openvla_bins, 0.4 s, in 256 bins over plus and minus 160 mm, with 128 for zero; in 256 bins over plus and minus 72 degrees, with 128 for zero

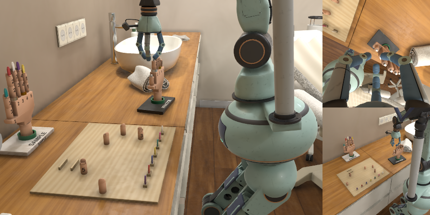R -44 -193 1211, 0 93 36, 12 -35 93, 26, tips 0 -22 145, 17 10 145, -18 10 145. Base. Camera 482, -1 -93 -36

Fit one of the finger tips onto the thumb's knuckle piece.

99 175 76 128 64 103 52 128 127 128 127 128 128 128 128 128 128 128 128
